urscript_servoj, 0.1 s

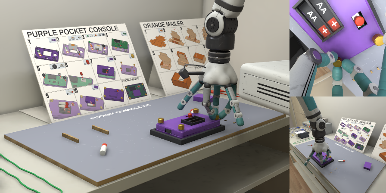R joints -17 20 138 0 22 90, 387 102 60, 0 0 -100, 30 -95 0, 12, tips 0 -13 146, 102 -33 138, 10 10 147, -9 12 147, -102 -33 138. Torso joints 709. Base. Camera -617 859 424, 86 -45 -25, -46 -89 2
servoj([-0.3020, 0.3514, 2.4164, -0.0061, 0.3754, 1.5760])
rq_move(235)
set_thumb([0.000, -0.013, 0.146])
set_index([0.102, -0.033, 0.138])
set_middle([0.010, 0.010, 0.147])
set_ring([-0.009, 0.012, 0.147])
set_little([-0.102, -0.033, 0.138])
set_torso([0.709])
set_base([0.000, 0.000, 0.0000])

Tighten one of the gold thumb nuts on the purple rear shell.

servoj([-0.3022, 0.3533, 2.4170, -0.0031, 0.3751, 2.0184])
rq_move(255)
set_thumb([0.000, -0.010, 0.145])
set_middle([0.006, 0.010, 0.146])
set_ring([-0.007, 0.008, 0.146])
